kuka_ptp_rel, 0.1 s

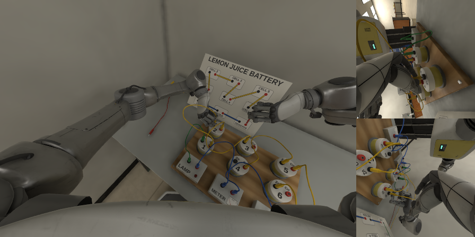R joints 60 100 -92 120 -10 48 -3, 459 -272 230, 56 61 -56, -73 68 0, 11, tips 17 32 122, 18 70 124, 6 47 80, -11 44 71. L joints 67 8 -74 44 -49 98 -1, 489 -170 95, -35 -75 -56, 91 -42 0, 0, tips 18 -41 121, 19 -61 123, 7 -49 68, -12 -46 60. Torso joints 778. Base. Camera 128 -1 617, 59 2 -81, 4 -100 0

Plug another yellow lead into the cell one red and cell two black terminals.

R: PTP_REL {A1 0.00, A2 -0.02, A3 0.00, A4 -0.05, A5 0.01, A6 0.04, A7 -0.01}
R: GRIP(11.3)
L: PTP_REL {A1 -0.08, A2 -0.22, A3 -0.12, A4 -0.38, A5 -0.05, A6 0.01, A7 -0.25}
L: SET_thumb({thumb_x 0.5, thumb_y -2.0, thumb_z -2.4})
L: SET_index({index_x 0.9, index_y 2.5, index_z -2.6})
